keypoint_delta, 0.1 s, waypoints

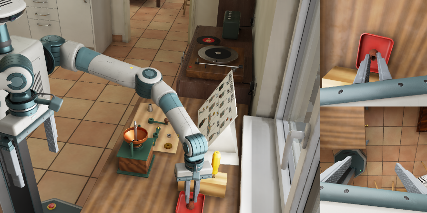R -308 620 693, 0 100 0, -36 0 -93, 128. L 127 1031 962, 0 100 0, -99 0 -15, 19. Base. Camera 1080, 0 54 84, 100 -1 0

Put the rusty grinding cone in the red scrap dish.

R500500500 L500500499483500499517499504 B500500500
